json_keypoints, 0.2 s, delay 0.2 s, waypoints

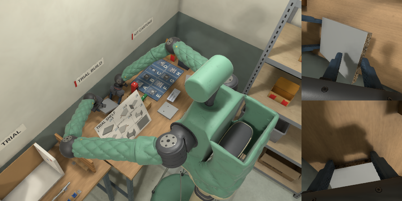R 836 -99 835, -2 40 -91, -100 -6 0, 75. L 828 57 914, 3 -36 -93, -6 93 -36, 40. Base. Camera -150 740 2596, 35 -47 -81, -77 -63 4
{"right": {"points": [839.1, -147.3, 944.7, 883.7, -96.0, 835.0, 788.8, -101.6, 835.0]}, "left": {"points": [824.3, 99.9, 1025.5, 826.1, 84.4, 902.8, 829.6, 28.6, 924.5]}, "base": [0.0, 0.0, 0.000]}

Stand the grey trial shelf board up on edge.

{"right": {"points": [838.8, -146.6, 946.1, 883.4, -93.5, 837.3, 788.5, -99.2, 837.1]}, "left": {"points": [826.0, 72.2, 1061.3, 827.1, 55.0, 939.0, 830.6, 0.4, 960.9]}, "base": [0.2, -0.2, 0.000]}
